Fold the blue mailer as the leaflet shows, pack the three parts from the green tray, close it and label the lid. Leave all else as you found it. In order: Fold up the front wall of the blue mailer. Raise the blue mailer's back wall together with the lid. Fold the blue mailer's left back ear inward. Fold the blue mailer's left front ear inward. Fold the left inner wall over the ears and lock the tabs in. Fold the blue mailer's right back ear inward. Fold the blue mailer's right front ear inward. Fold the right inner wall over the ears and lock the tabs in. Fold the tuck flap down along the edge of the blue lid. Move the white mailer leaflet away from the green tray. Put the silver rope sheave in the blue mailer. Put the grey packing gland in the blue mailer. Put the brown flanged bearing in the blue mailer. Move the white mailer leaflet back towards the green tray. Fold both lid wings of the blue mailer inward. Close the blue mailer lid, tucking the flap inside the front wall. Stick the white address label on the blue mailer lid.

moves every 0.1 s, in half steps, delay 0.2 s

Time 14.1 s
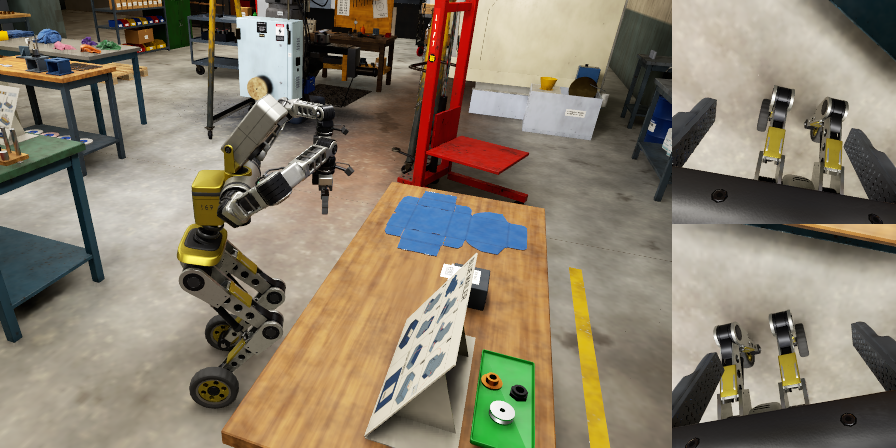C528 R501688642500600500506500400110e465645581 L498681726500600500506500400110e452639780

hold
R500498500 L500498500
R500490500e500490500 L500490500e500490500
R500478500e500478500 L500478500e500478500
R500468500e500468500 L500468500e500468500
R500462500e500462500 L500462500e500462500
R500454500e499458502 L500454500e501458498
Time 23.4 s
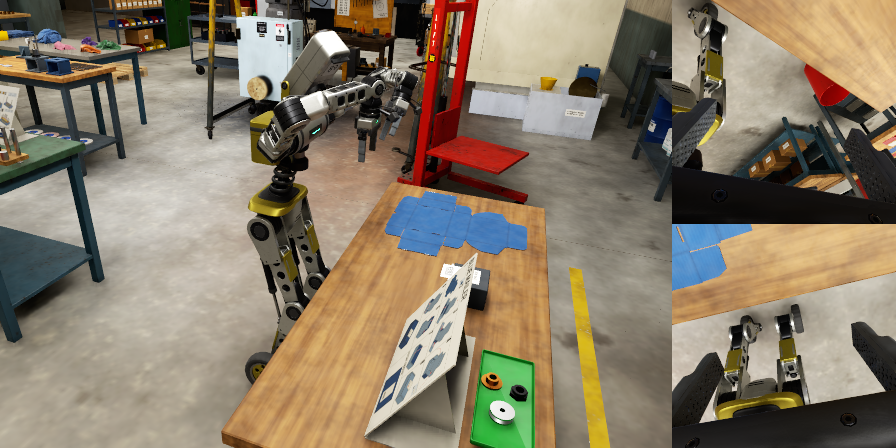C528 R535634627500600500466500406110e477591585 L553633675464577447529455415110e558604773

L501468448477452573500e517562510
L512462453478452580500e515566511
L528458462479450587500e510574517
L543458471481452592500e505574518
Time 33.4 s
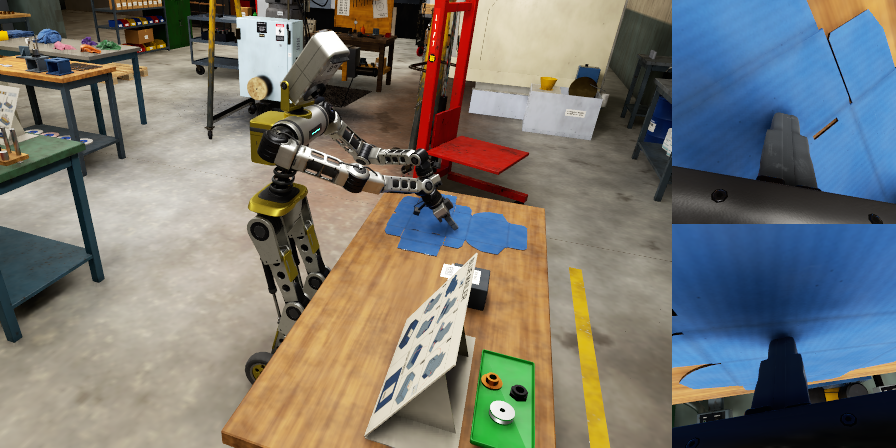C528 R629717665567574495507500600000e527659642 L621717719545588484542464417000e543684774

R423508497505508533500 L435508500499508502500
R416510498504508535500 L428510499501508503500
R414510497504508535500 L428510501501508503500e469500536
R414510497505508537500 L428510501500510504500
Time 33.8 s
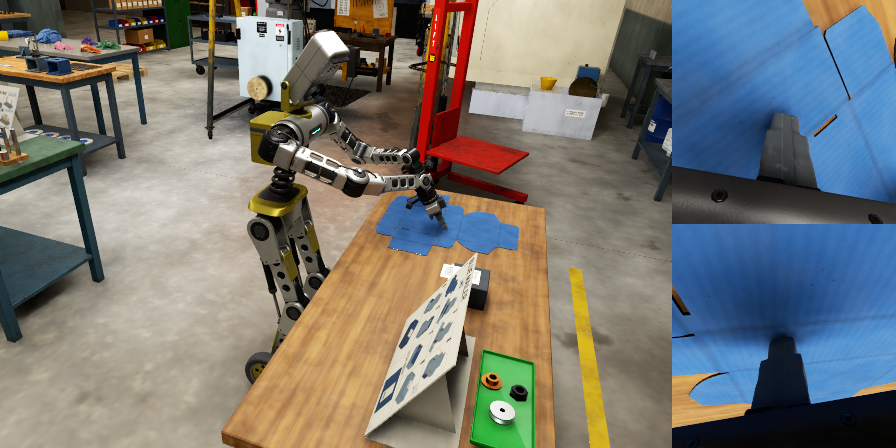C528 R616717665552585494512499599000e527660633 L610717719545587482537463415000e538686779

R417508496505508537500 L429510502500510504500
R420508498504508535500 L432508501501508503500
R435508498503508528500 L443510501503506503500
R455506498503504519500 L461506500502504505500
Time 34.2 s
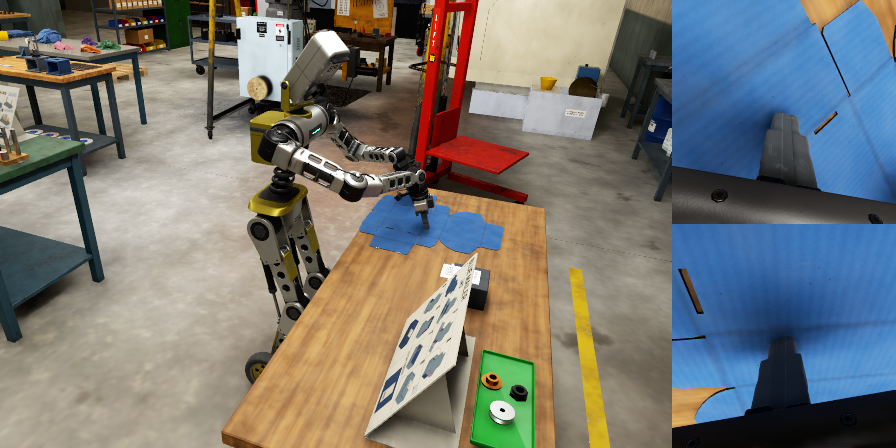C528 R599718665528596496518499598000e525660626 L596717719544587479532463413000e531686787

R475508498501502512500 L478480501
R489508500 L485448504501502503540
L477422512500500500540
L463420519500500500532
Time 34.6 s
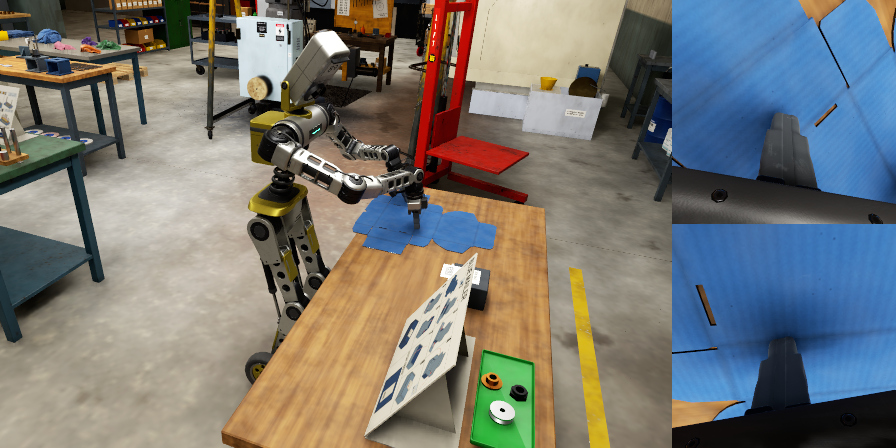C528 R591718664518598497521500598000e524661623 L589714719542588478530464412003e528685790

L466438518
L477460512
R498508499 L490480507
L497494501
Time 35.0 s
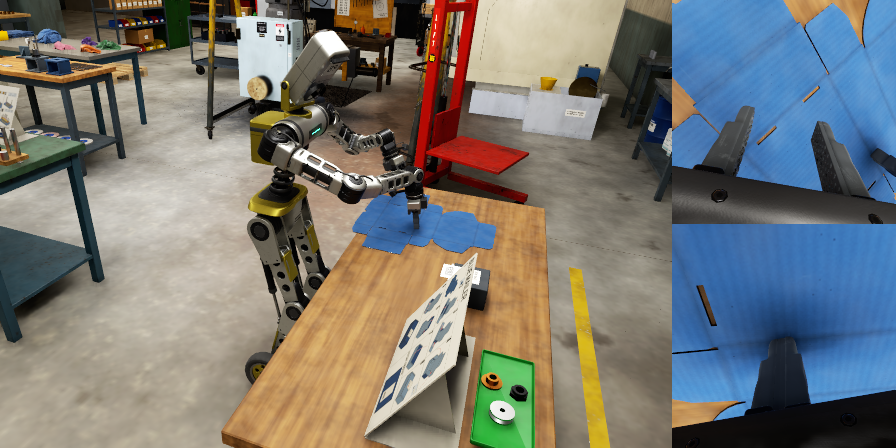C528 R591718664517598496521500598000e524661623 L582699723542588478530464412050e530680794

hold
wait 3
L501502498499500502500
L495506496497502503500
L485512489492504508500
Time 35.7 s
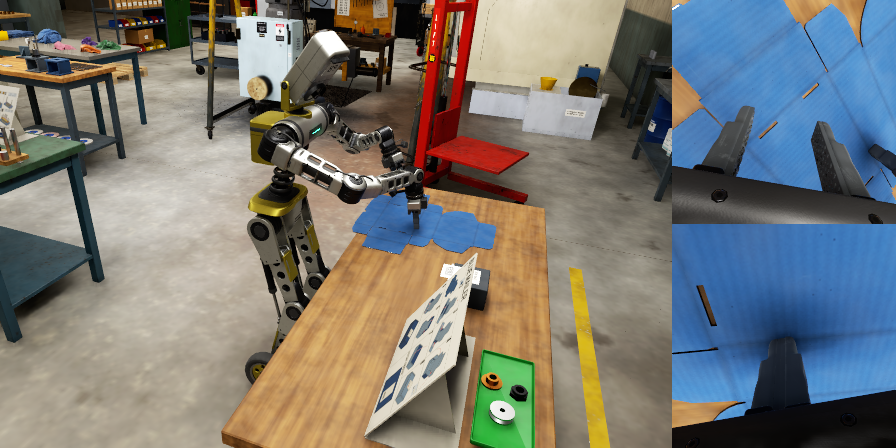C528 R591718664517598496521500598000e524661623 L581697723542588478530464412050e530679794

L473520482488504512500
L464526473482506516500e469526495
L455530469476506520500e457534494
L448530468470506524500e445534495
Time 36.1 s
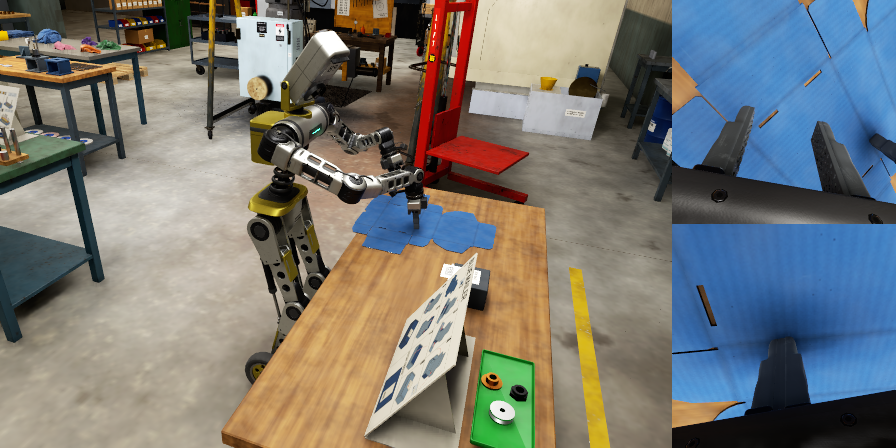C528 R591718664517598496521500598000e524661623 L577700720535589471530460414050e526683794

L443528470467504525500e435534498
L442526472465500526500e425532497
L444520478463494525500e418528497
L448514488463490525500e411520498
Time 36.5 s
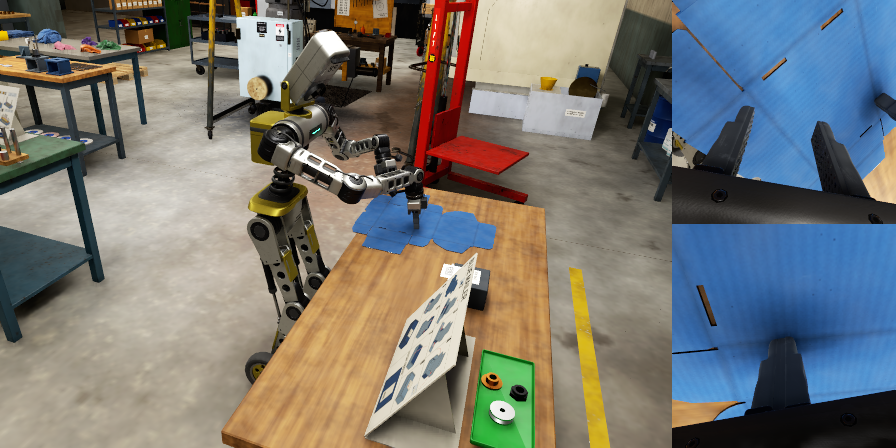C528 R591718664517598496521500598000e524661623 L565707713518584449536446424050e512690793

L453512497465486524500e409512497
L461508505469484521500
L469506510472480518500
L475506517476478515500
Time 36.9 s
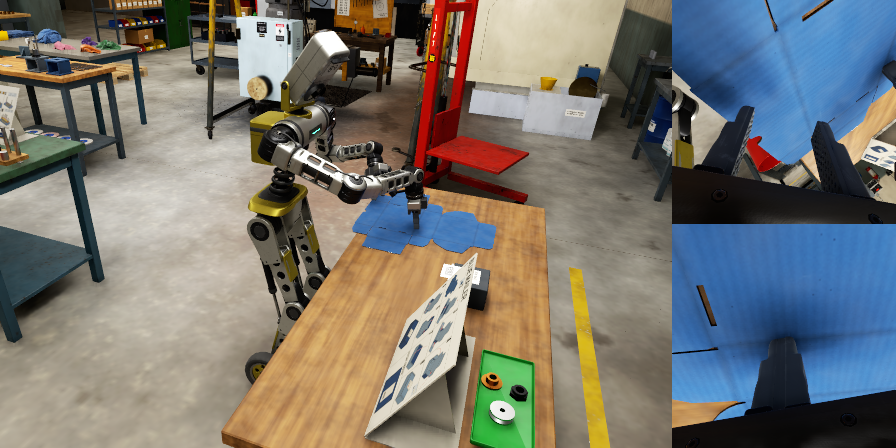C528 R591718664517598496521500598000e524661623 L555709711509571431551437441050e497693793

L481504522481480513500
L486504522484482511500e444484499
L491504520488486508500e455484502
L494502515493490506500e470490500
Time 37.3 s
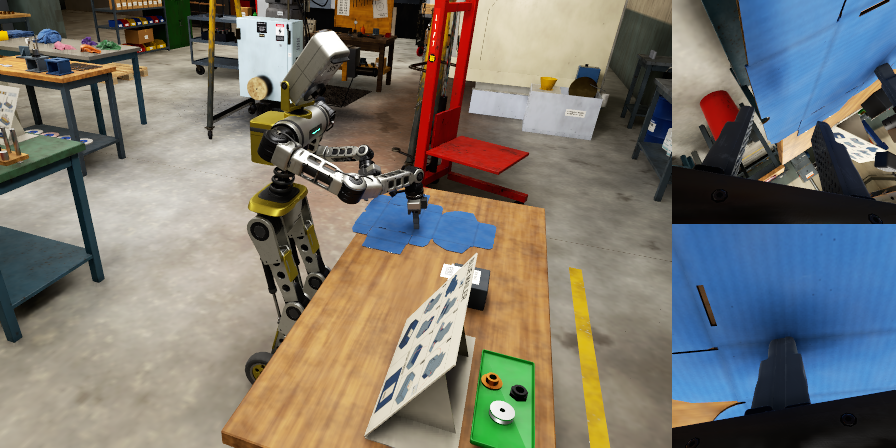C528 R591718664517598496521500598000e524661623 L549710715513559420566435463050e479692792

L497502507497494503500e485494500
Le494498499
hold
hold
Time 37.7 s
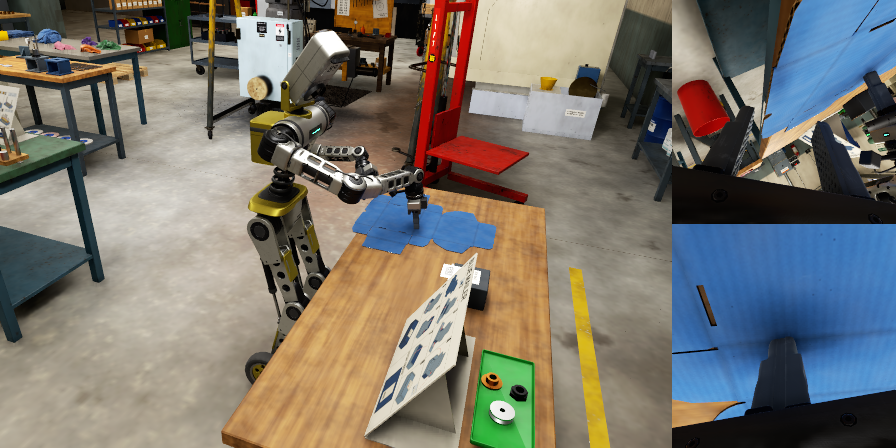C528 R591718664517598496521500598000e524661623 L547711718517554417572436473050e472689792

L508518471502500501500
L514534443
L516538435
L515532441
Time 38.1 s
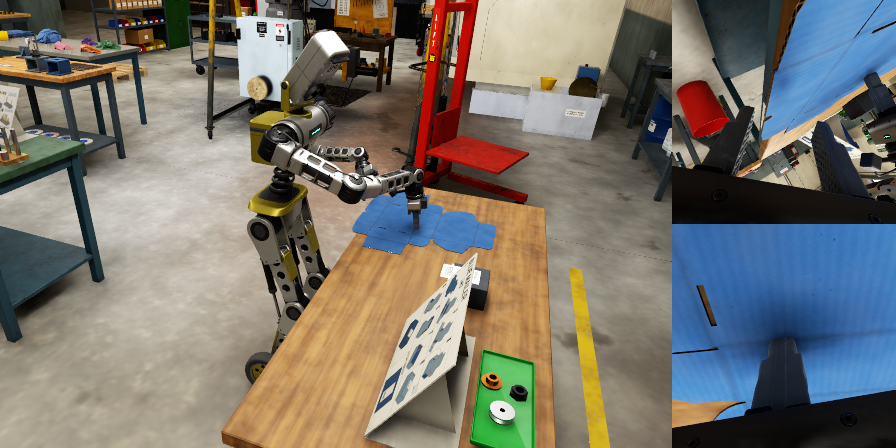C528 R591718664517598496521500598000e524661623 L548713716517554418572436473050e473690791

L516486463
L518434484
L522412490502498501500
L526412490501498503500
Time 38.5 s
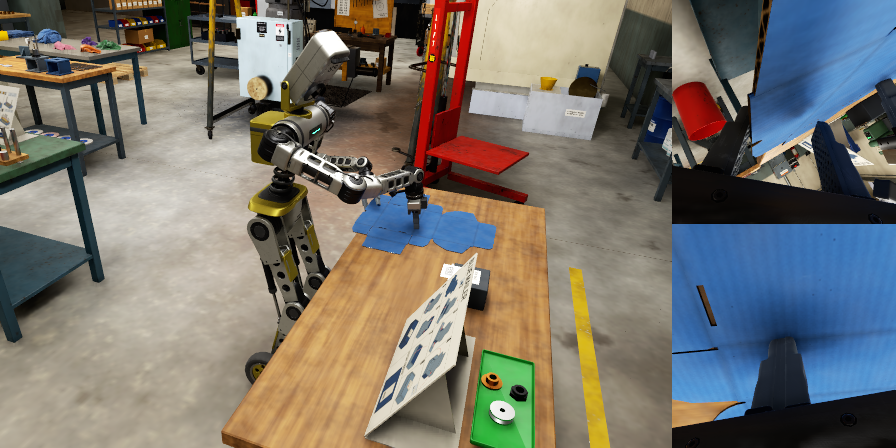C528 R591718664517598496521500598000e524661623 L551716704517554418572436473051e480697785

L533414490502500505500e587512490
L538416488502500505460
L541420485503500508460
L544426484504500511460
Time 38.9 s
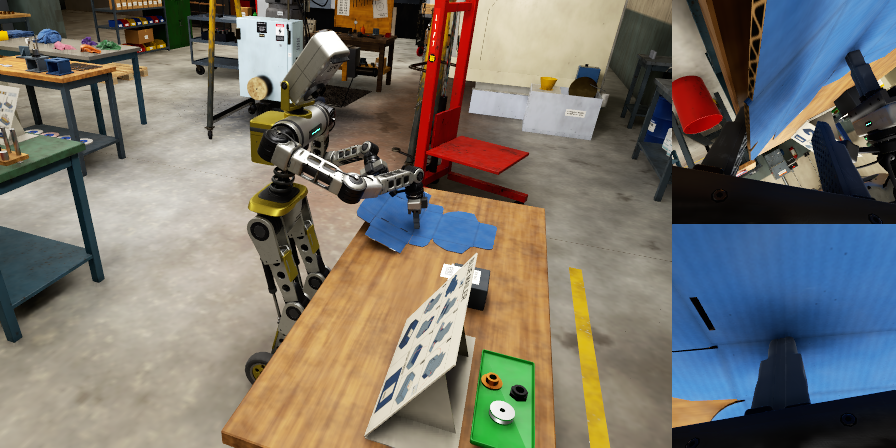C528 R591718664518598496521500598000e524661623 L556698702516556419574438472051e495699784

L547436483504498515488
L547446483505498518500
L547454483506500522500
L548460484507500525500
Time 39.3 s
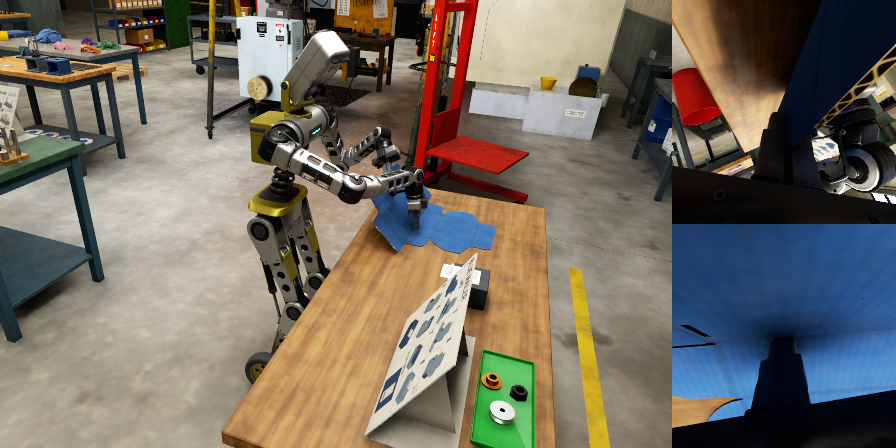C528 R591718664517598496521500598000e524661623 L565682698511560421578446470003e520696780

L549464482508498527500
L551466483508498527500
L546472485504496521500
L538478488497492512500e528478486
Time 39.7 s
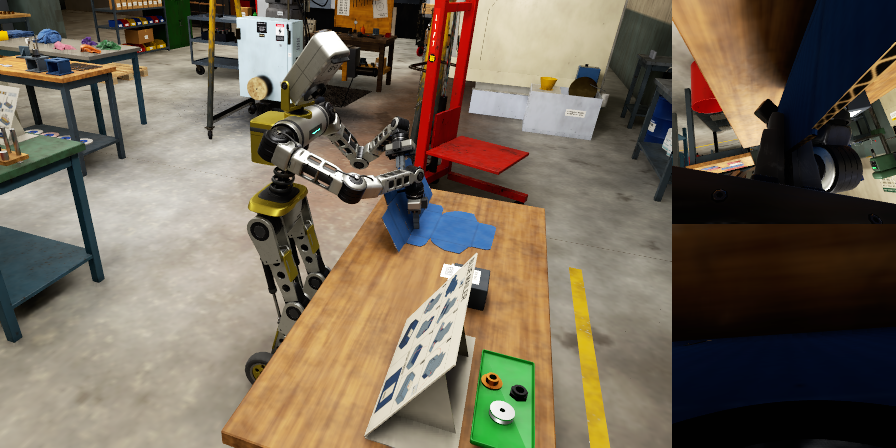C528 R591718665516599497522499598000e524661623 L575674694497568427587465465003e541687772

L525484493495490502500e509490500
hold
L514490498493488495500
hold
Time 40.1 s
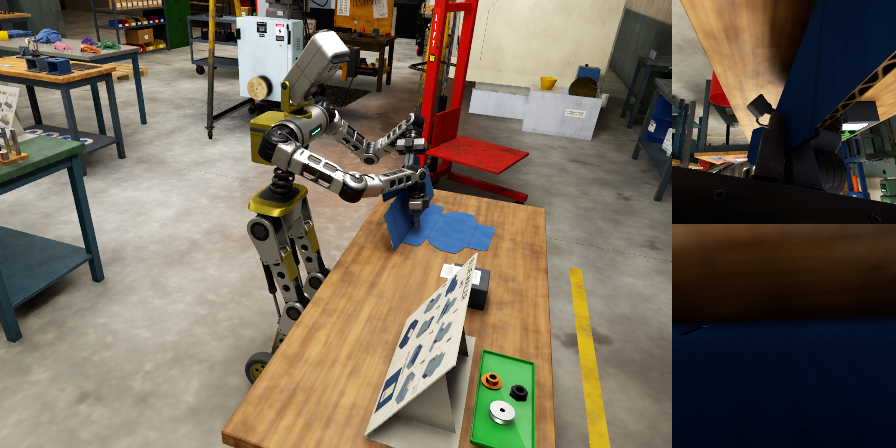C528 R591717664514599498522499598000e524660624 L581671692486571431589479460003e549681767

R495514502 L512492499
R495496502 L502496501492488492500
R495472498495496491500 L489504506490488487500
R498442484498488484500 L469520515490490483500
R503426464502478477540 L454536521490492478500
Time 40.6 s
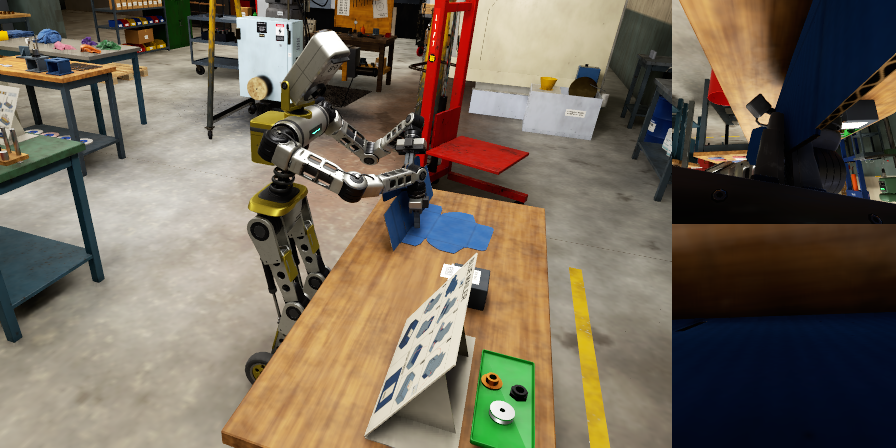C528 R591716664514599497522499598000e524659622 L580671693489569429589476462003e547683769

R509436434503464469540 L440544522491498476500
R510450413504454460540 L441550520492502479500
R509456406506448457540 L445554520493502482500
R507458409509448456533 L449558517491500481500
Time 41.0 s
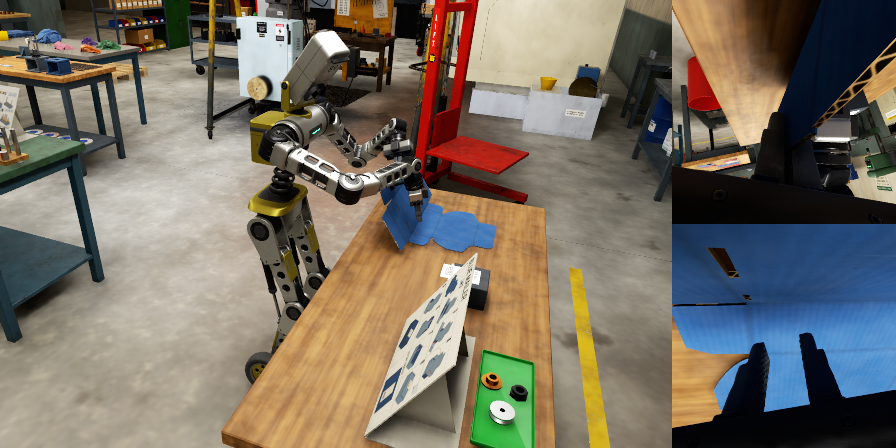C528 R591703656529596502505496600040e520656609 L571677696503565424586459468003e533690778

R512464418516452459500 L456564516490500478500
R517472427524454465500 L460568515490502478500
R528484442536460472500 L467570511489502475500
R537492455548466480500 L470570509488500473500
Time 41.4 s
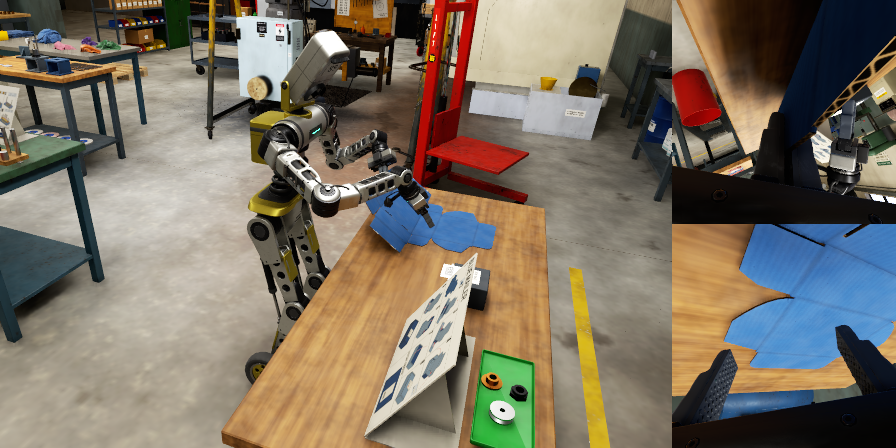C528 R594693634555578530461492592085e498658585 L559691701516557419574439472003e501696787

R535496470546474485500 L477558507489500475500e396492493
R529498484540482489500 L484544506490500478500
R525500489536484494500 L489536504491500481500
R523502488533484495500 L489534504492500483500
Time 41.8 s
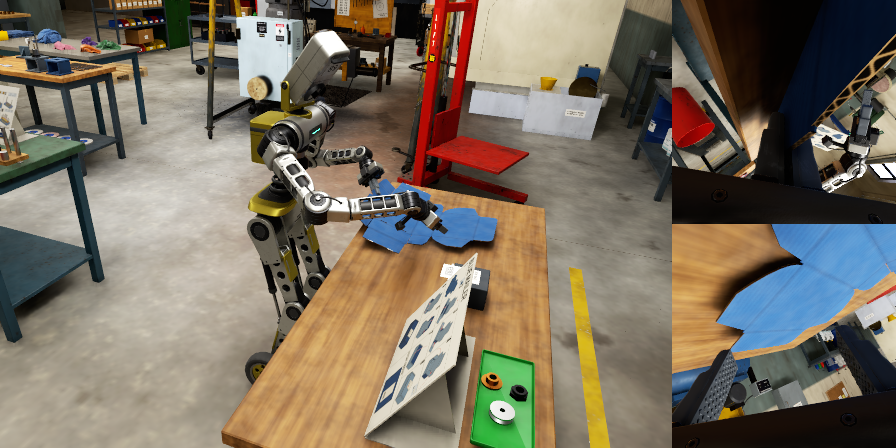C528 R600691625554557562441474576085e498663587 L554703703526546415561424477003e481695787

R518500488526488496500 L492528503495500487500
R512500492516492498500 L494520504497500492500
R510502491512496499500 L495514502498500495500
R510502493512496499500 L495512502499500497500
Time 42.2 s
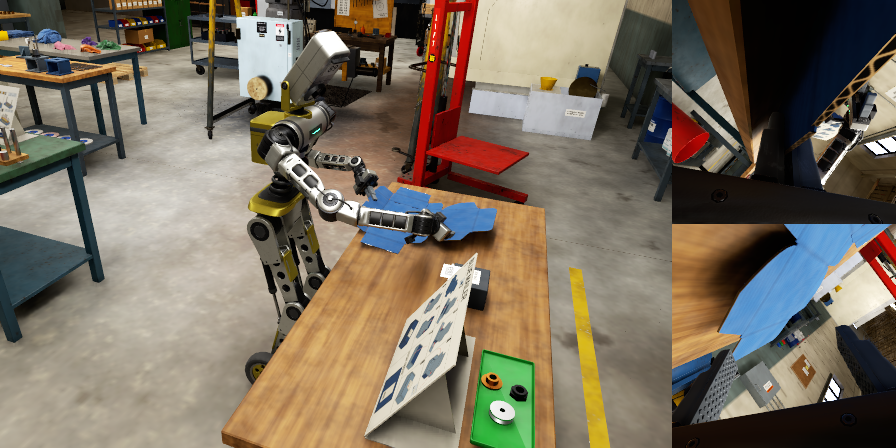C528 R605691623548537579432459561085e509664598 L552710703532537413548414482003e471693786

R503500499509496500500e550458546 L497510503499500497500
hold
hold
R499502497500500500500 L500502500
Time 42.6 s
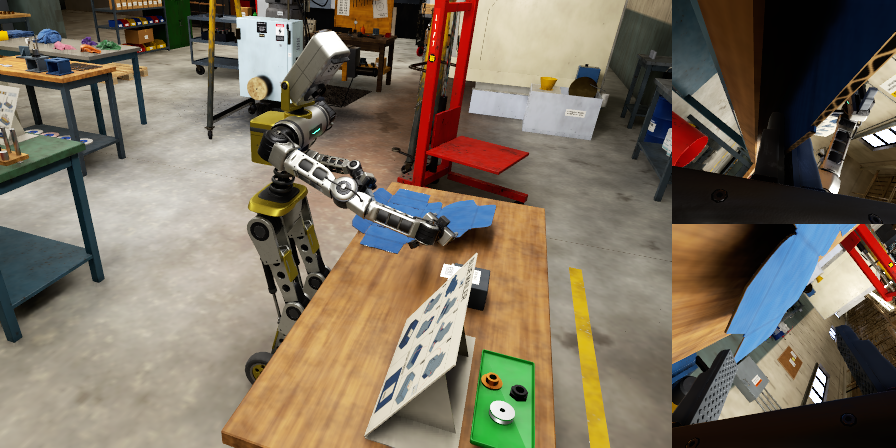C528 R606691622546529584429455554085e519657607 L551712704534533412543411483003e468692786

hold
hold
L497502501
L494502504501504503500
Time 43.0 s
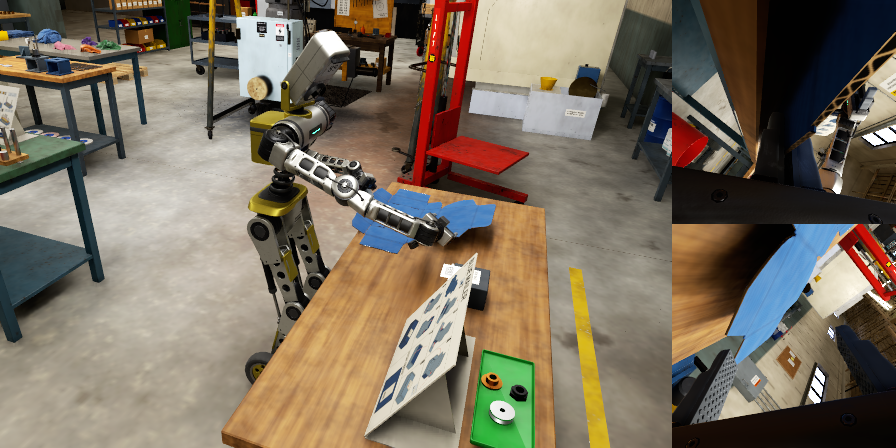C528 R606691622545529584429455554085e519656608 L551713704534533412543411483003e468692786

L488502508501508503500
L481502509501512503500
L481500509501512503500
L488500508501510503500
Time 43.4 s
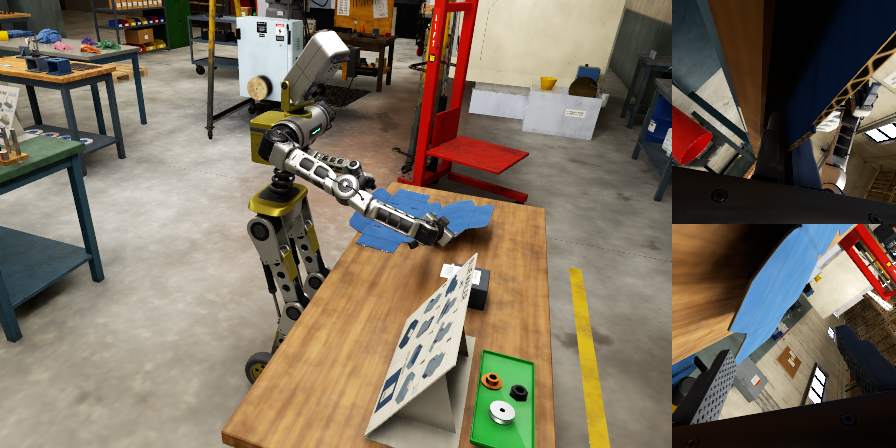C528 R606691622545529584429455554085e519656608 L549713705531533411542411482003e468691787

L494502504501506503500
hold
hold
R497514497500506500500e468542468 L498502499
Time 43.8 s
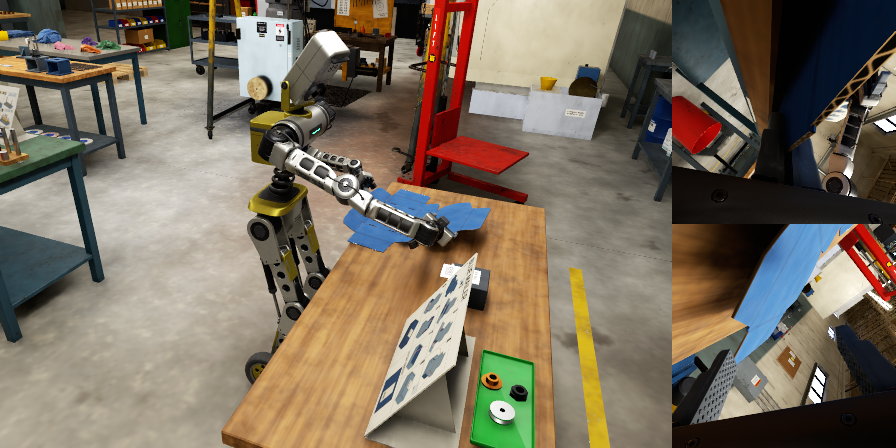C528 R606691622545529584429455554085e519656608 L547713706526533409541411479003e469689790

R490524493503510499500e440568452
R486530498503510499500
R502528521503510499500
R518530543502508501500
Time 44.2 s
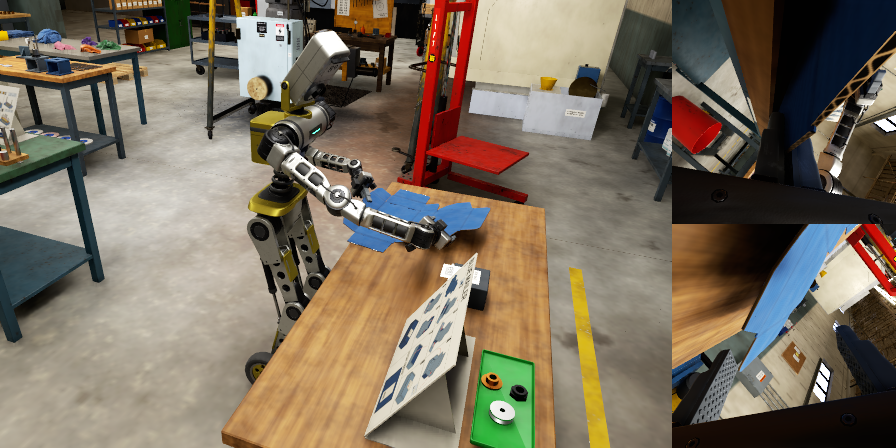C528 R604695621549528582431455557085e513663603 L546713706526533409541411479003e469689790

R531530558
R538524558
R532516547
R519508530500500500475
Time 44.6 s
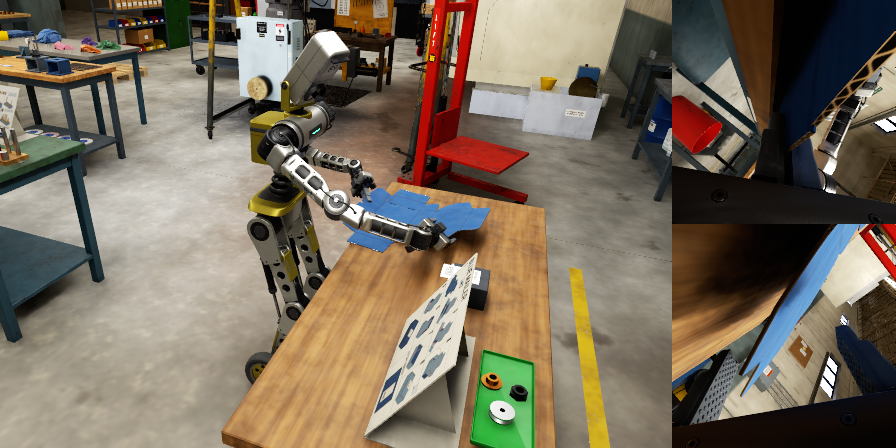C528 R609701631553527580434454559085e512669605 L546713706526533409541411479003e469689790

R498498519501498498500
R480488515502496496500
R461484518504496495500
R446474529506494492500
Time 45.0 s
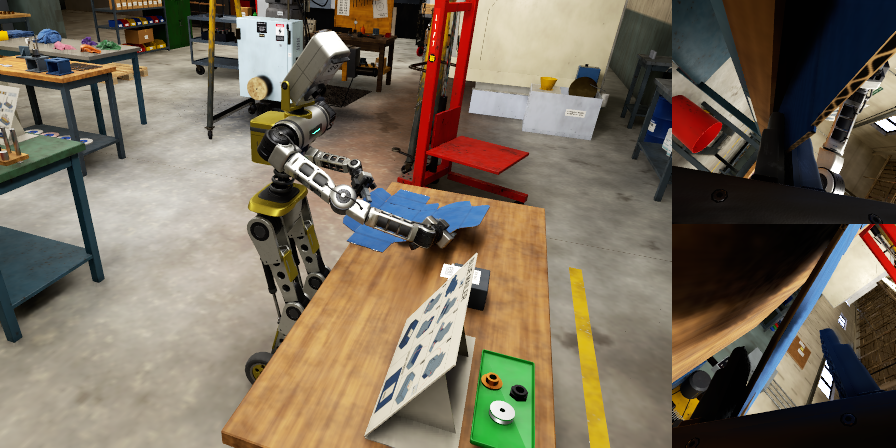C528 R611702637552526581433455558061e517667612 L546713706525533409541411479003e469689790

R434468534508490492484
R426474535507486490500
R417486535504484486500 L500500500
R417504534497482483500
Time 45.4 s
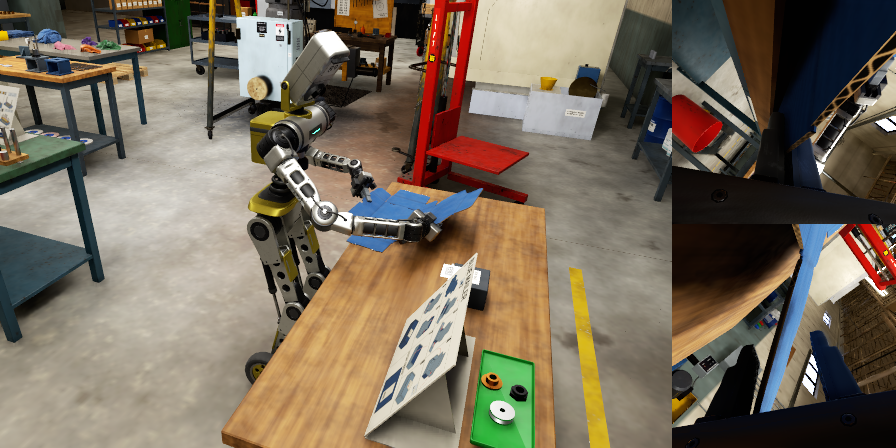C528 R597696645548519586426457551045e499679600 L546713706525533409541411479003e469689790

R425522532490482478483
R437532529479488469500
R447536527468494459486
R454530526456496450500
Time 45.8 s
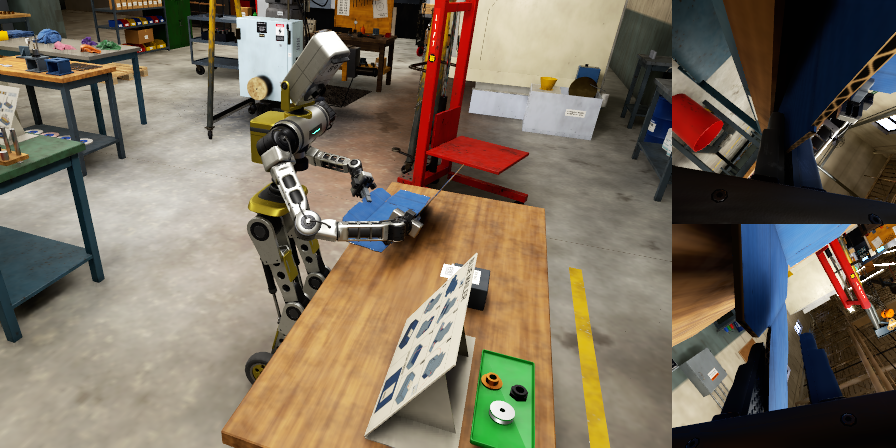C528 R582698651541518589416471545028e489684597 L546713706524533409541411479003e469689790

R456522524451498443497
R462516522454500440500
R468514519461500444500
R491508505490498483500
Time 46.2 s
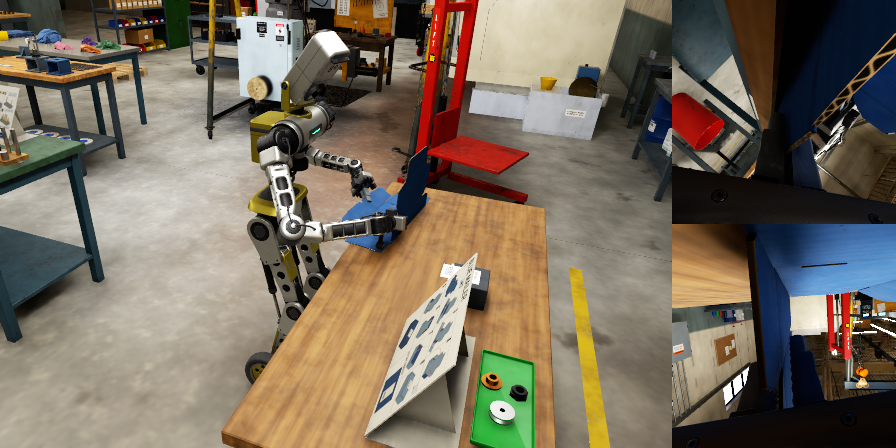C528 R571704656552529580415528545012e473687593 L546713706524534409541412478003e469689790

R520502494523496532500
R534500487536498551500
R528504491534498546488
R516504494523498528500
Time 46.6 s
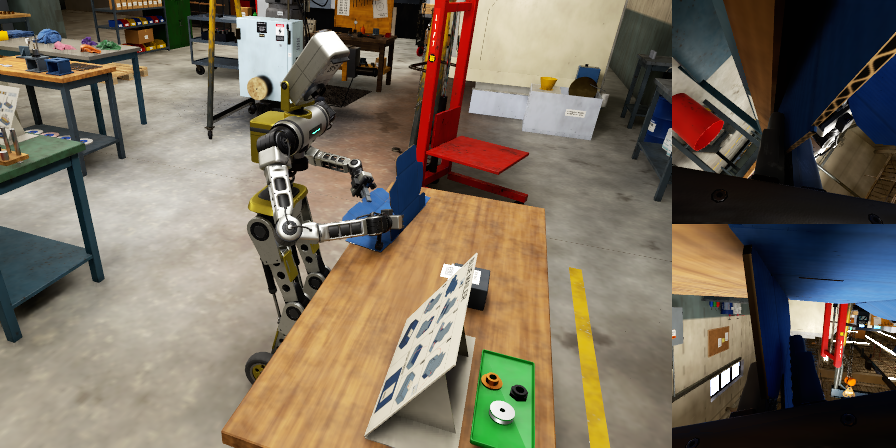C528 R573705656549528583413521545012e474688594 L546713706524533409541411479003e469689790

R508504497509500510500
hold
hold
hold
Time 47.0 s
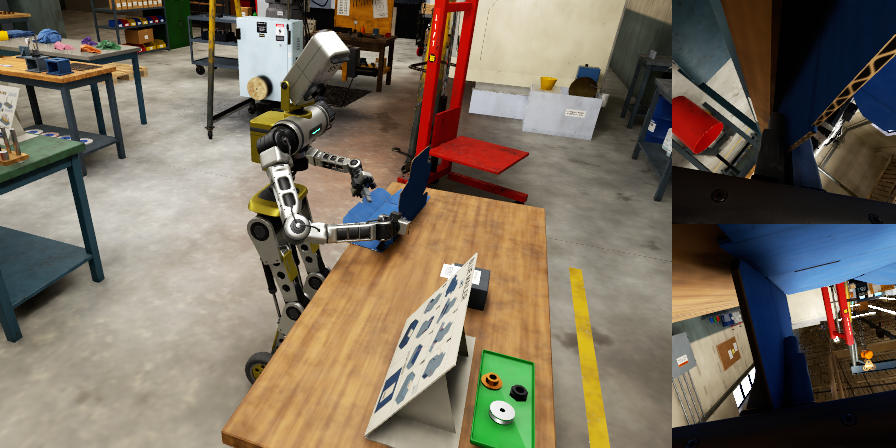C528 R575705655543525587411498545003e480687596 L546713706525534409541411479003e469689790

R503506499
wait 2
L503498497504502515500
L507492494512502527500
L513486490522502545500e574518511
L518482488528502560500e612526504
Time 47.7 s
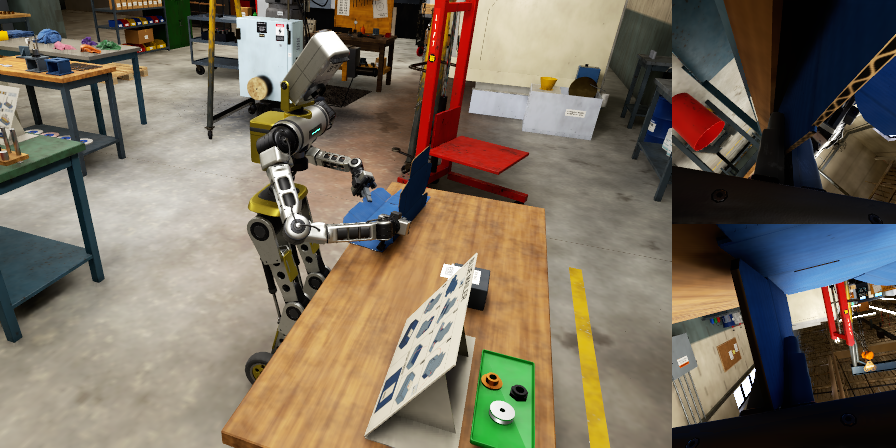C528 R575705655544525586411498545002e480687596 L547712706522540411549416475003e473690792

L522482486532500567500e645520498
L524484485534500567500e657512486
L526488485534500567500e652504467
L529492484532500567500e638498449
